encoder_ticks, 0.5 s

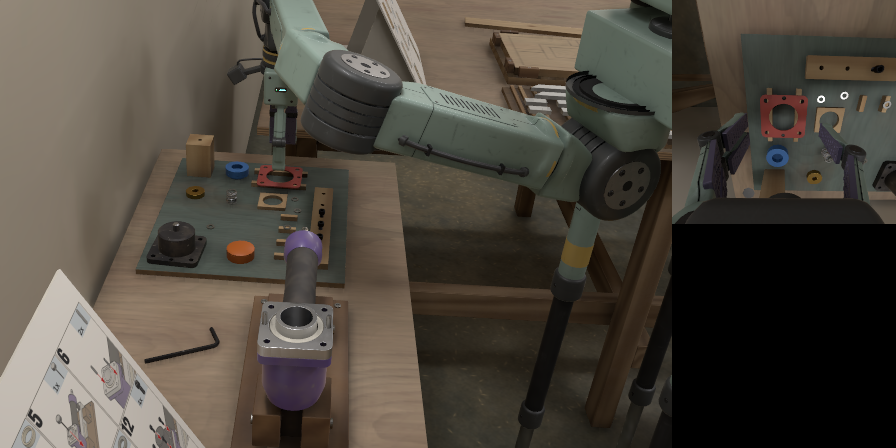R joints -1 107 87 101 73 90 -80, 539 -388 69, 0 1 -100, 35 94 1, 88. Torso joints 582. Camera 898 758 666, -32 -79 -52, -94 34 6
2038,3264,3039,3195,2875,3072,1139,88,582

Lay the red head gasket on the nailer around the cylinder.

2036,3254,3051,3204,2889,3056,1134,88,582
